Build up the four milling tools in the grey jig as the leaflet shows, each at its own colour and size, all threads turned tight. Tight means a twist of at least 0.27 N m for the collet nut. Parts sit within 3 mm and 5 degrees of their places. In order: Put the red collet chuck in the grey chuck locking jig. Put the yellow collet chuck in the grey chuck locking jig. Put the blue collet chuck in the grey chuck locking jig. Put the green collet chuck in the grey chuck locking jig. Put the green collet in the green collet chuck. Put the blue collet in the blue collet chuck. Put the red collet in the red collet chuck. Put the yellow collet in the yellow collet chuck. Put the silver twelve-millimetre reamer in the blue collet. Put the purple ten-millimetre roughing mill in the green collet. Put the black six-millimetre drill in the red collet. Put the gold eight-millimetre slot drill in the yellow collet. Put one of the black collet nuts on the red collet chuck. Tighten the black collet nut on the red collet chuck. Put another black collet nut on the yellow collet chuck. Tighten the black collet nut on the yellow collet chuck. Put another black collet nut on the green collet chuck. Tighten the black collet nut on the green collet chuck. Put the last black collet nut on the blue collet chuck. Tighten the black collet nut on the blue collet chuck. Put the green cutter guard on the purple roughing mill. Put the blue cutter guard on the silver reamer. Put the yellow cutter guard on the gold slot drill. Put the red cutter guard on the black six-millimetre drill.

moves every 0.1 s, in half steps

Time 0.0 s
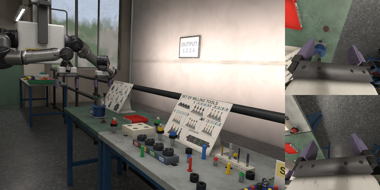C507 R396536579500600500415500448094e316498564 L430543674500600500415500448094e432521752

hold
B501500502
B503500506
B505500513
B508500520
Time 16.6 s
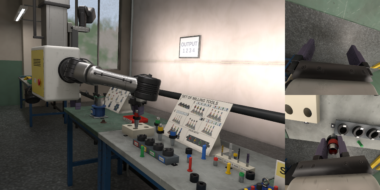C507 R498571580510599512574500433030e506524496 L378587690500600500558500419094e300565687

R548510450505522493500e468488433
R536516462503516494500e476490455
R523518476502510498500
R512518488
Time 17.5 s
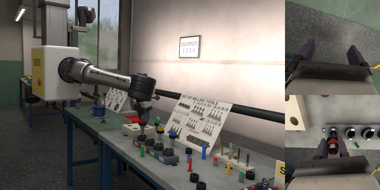C507 R505576573514598513566500425030e500523486 L378586691500600500558500419094e300565687

hold
R500504502
R497514504
R497524504500500498500
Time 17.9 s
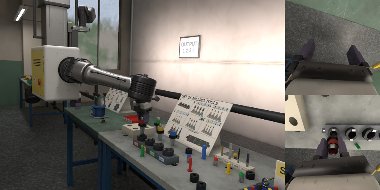C507 R505579574515598513566500425030e500524486 L378586691500600500558500419094e300565687

R500528502
R500530498
R500530498
R500530498
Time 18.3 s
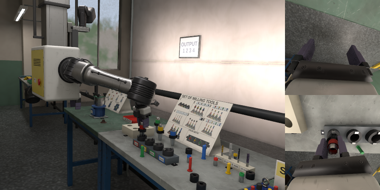C507 R505586573515598513566500425030e500526487 L378586691500600500558500419094e300565687

R500528500
R500524500
R500520500
R500512500
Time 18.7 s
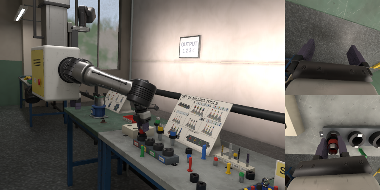C507 R505592573515598513566500425030e500529487 L378586691500600500558500419094e300565687

R500506500
hold
hold
R500506500500500500516
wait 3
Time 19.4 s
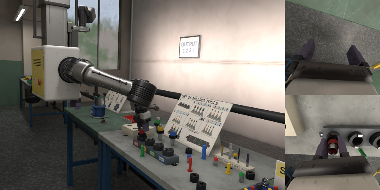C507 R505592574515598513566500425030e500529488 L378587690500600500558500419094e300565687

hold
hold
hold
hold
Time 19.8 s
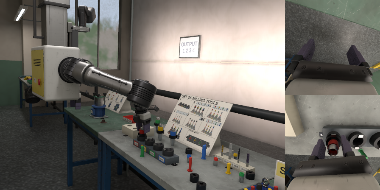C507 R505593574515598513566500425046e500529488 L378586691500600500558500419094e300565687

R500484500
R500468500
R500452500
R502444502500500500510
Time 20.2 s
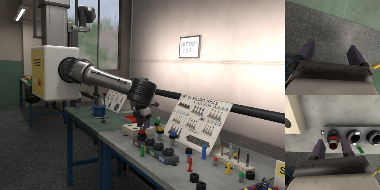C507 R505585574515598513566500425046e500527487 L378586691500600500558500419094e300565687

R514450511498500502500
R530462526495500505500
R554476549492500511500
R575486567490500512500e541502583
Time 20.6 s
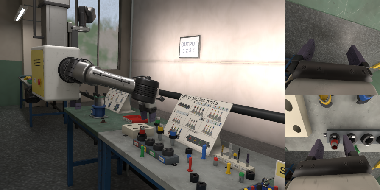C507 R513578581510599509566500425056e504526493 L378587690500600500558500419094e300565687

R580496570487500514500
R573502565488500512500
R561512554490500508500
R547518541495500505500
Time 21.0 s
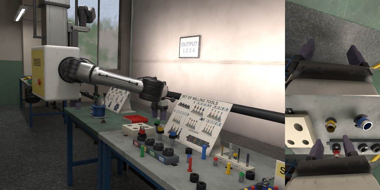C507 R528579594501600501566500425056e511528512 L378586691500600500558500419094e300564687

R530524526497500504500
R514526511
R504520503
R502512500
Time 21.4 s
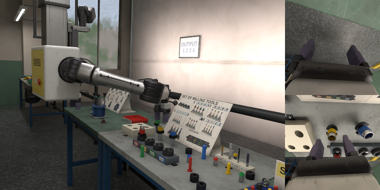C507 R531583596500600500566500425056e511530517 L378586691500600500558500419094e300564687

hold
R500502500
hold
hold
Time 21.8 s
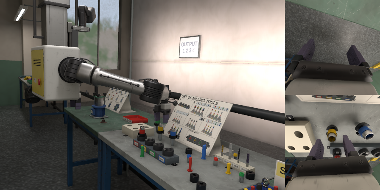C507 R531584596500600500566500425056e511530517 L378586691500600500558500419094e300564687

R498508500
R498518502
R498534502
R498544502
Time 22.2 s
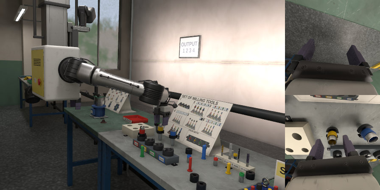C507 R531589597500600500566500425056e511532518 L378586691500600500558500419094e300564687

R500542500
R500534500
R500524500
R500514500
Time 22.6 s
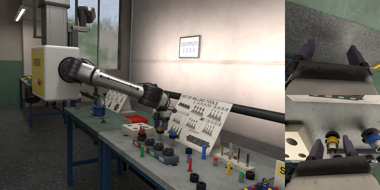C507 R531596597500600500566500425056e510535519 L378586691500600500558500419094e300565687

R500506500
hold
R500500500500500502465
hold
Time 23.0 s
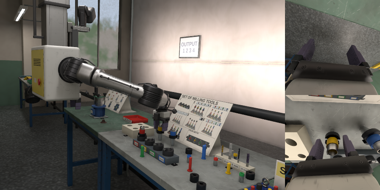C507 R530596597500600500566500425056e510536519 L378586691500600500558500419094e300564687

hold
hold
hold
hold
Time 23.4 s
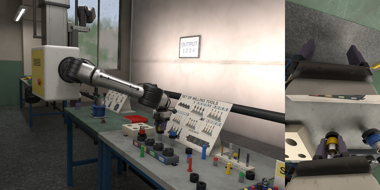C507 R530596597500600500566500425031e510536519 L378586691500600500558500419094e300564687

hold
hold
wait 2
R500488500e504488501
R500472500500502500500
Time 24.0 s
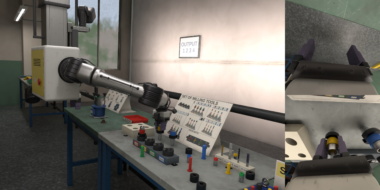C507 R530595597499600500566500425031e511535519 L378587691500600500558500419094e300565687

R501446496500516498500
R500426492500532500500
R495422483500544500500
R489430471500550500500
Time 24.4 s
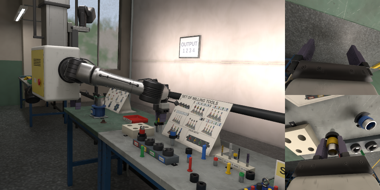C507 R529581594500600500545500411031e511530515 L378586691500600500558500419094e300565687

R483444458500554500500
R479454447500560500500
R474466434500568500500
R470478423500576500500e474478424
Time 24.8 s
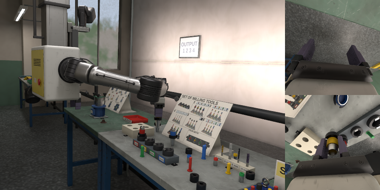C507 R524572581500600500500500400031e508526504 L378586691500600500558500419094e300565687

R465490414500580500500e465478414
R464496412500580500500e459480415
R465502416500572502500e456478419
R469506425500560502500e456482429
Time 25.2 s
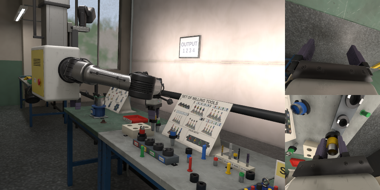C507 R516573563500600500447500415031e500521486 L378586691500600500558500419094e300565687

R477510439500544500500e462486444
R482514454500530500500
R489518471500516500500
R496518487500506500500
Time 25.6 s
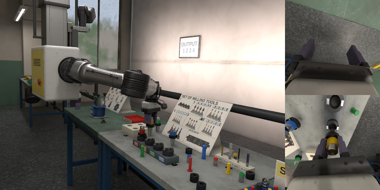C507 R513577555500600500432500427031e493519476 L378586690500600500558500419094e300565687

R501512496
R502506500
R500502500
hold
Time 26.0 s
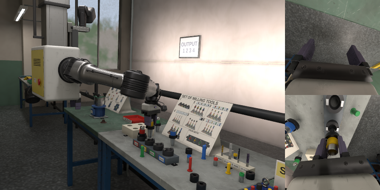C507 R513578555500600500431500427031e493520476 L378586691500600500558500419094e300565687

hold
hold
R502504500
R502514500
R502524500
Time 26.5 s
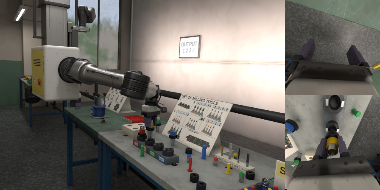C507 R513581555500600500431500427031e493520476 L378586691500600500558500419094e300565687

R502528500
R500530500
R500530500
R500530500
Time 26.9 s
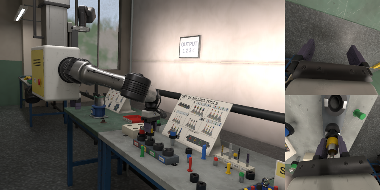C507 R513588555500600500432500427031e494522477 L378586691500600500558500419094e300565687

R500530500
R502526500
R502520500
R502512500
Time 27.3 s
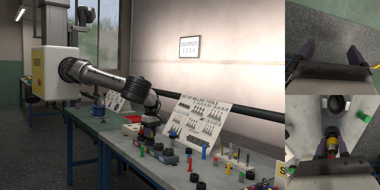C507 R513594555500600500432500427031e494525479 L378586691500600500558500419094e300565687

R500506500
hold
hold
R500506498500500500515
hold
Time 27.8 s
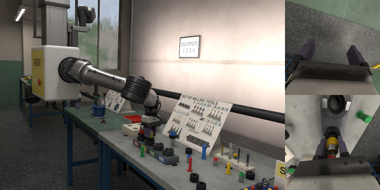C507 R513594555500600500432500427032e494525479 L378587691500600500558500419094e300565687

hold
R500504500
hold
hold
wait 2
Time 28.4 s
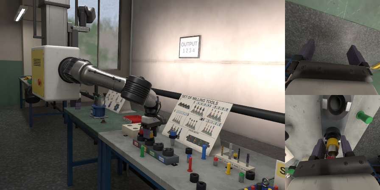C507 R513595555500600500432500427046e494525479 L378586691500600500558500419094e300565687

R500488500
R500472500
R500452500
R502440500
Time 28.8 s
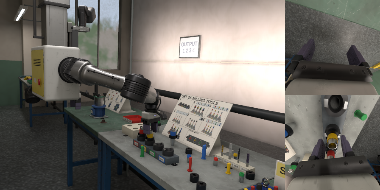C507 R513587555500600500432500427046e494523478 L378586691500600500558500419094e300565687

R509444506
R520452512500500500510
R542464526
R566476539e532506545
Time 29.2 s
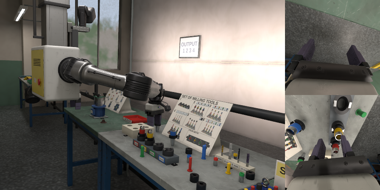C507 R520578558500600500432500427050e495522479 L378587690500600500558500419094e300565687

R584488550e540510558
R594494554e543516573
R588502551e538516570
R577508545
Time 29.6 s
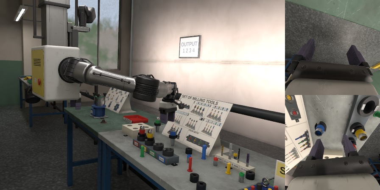C507 R539577569499600500432500427056e504524493 L378586691500600500558500419094e300565687

R559516533
R544520527
R526524515
R513522507
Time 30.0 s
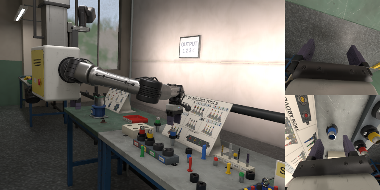C507 R547582574500600500432500427056e508527502 L378586691500600500558500419094e300565687

R504516501
R500510500
hold
hold
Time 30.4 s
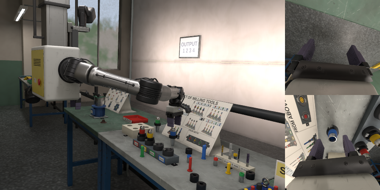C507 R547583574500600500432500427056e508528503 L378586691500600500558500419094e300565687

hold
R500508502
R498518502
R498534502
R498544502498500500500
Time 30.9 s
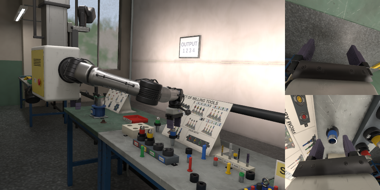C507 R547587574500600500432500427056e507530504 L378586691500600500558500419094e300565687

R500542502
R500534502
R500524500
R500516498
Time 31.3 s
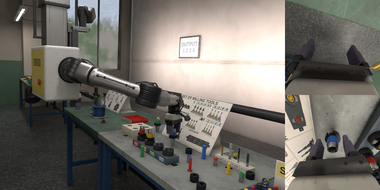C507 R546595575500600500432500427056e507533505 L378586691500600500558500419094e300565687

hold
hold
R500500500500500500465
R500500500
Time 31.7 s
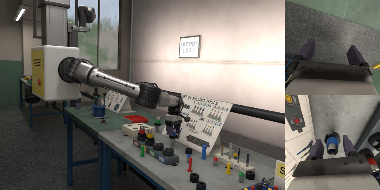C507 R547596575500600500432500427056e507533505 L378586691500600500558500419094e300565687

hold
hold
hold
hold
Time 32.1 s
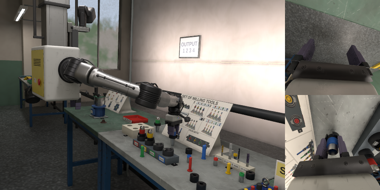C507 R547596575500600499432500427030e507533505 L378586691500600500558500419094e300565687

hold
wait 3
R500484500
R500468500500498500500
R501440494500488500500
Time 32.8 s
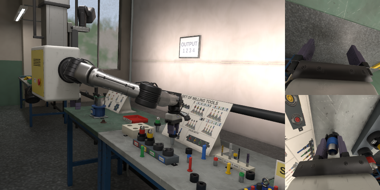C507 R546593575500600499432500427030e507532505 L377586691500600500558500419094e300565687

R501420486500478500500e500462478
R497418475502472500500e496460469
R492430464500468500500e489468461
R489446449500464500500e483472452
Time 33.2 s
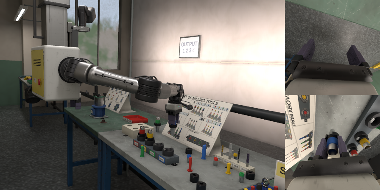C507 R545578569500600500448500415030e506525498 L378586691500600500558500419094e300564687

R485458436500460500500e475472440
R483472419500454500500e466476433
R479482407500446500500e456472422
R476492392500440502500
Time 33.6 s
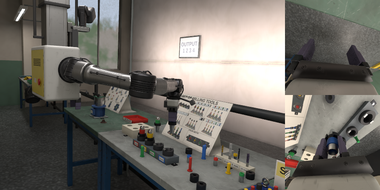C507 R541572553500600500480500402030e499520484 L378586691500600500558500419094e300565687

R473496381498436500500
R474498387498444500500
R478504402500454500500
R484510422500466500500
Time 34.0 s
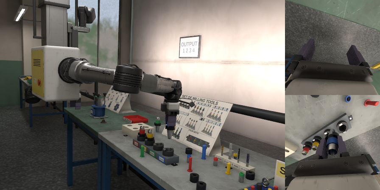C507 R536572530501600500521500402030e485513467 L378586690500600500558500419094e300565687

R487514439500476500500
R491518462500486502500
R495518481
R501514494
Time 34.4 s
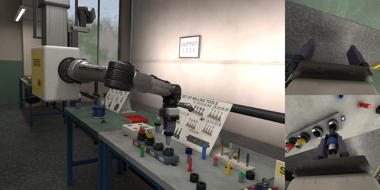C507 R533577520500600500533500405030e479511462 L378586690500600500558500419094e300565687

R502506498
hold
R500498498
hold
hold
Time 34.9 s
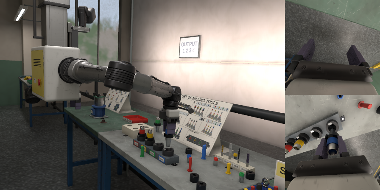C507 R533578520500600500532500405030e479511462 L378586691500600500558500419094e300565687

R502504500500498498500
R504514501
R502524500
R502528500
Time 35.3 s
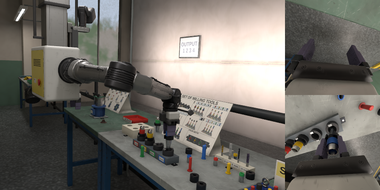C507 R534581520501600500533500406030e480512463 L378586691500600500558500419094e300565687

R502530500
R500532500
R500532500
R502530498
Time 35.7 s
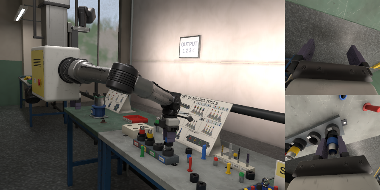C507 R534589520501600500533500406030e482513464 L378586691500600500558500419094e300565687

R502524498
R500520500
R500512500
R500516500
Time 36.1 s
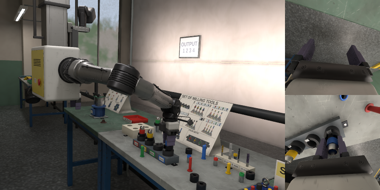C507 R534592520500600501533500406030e482514465 L378587690500600500558500419094e300565687

hold
hold
R498506500
R498494500
R498474500
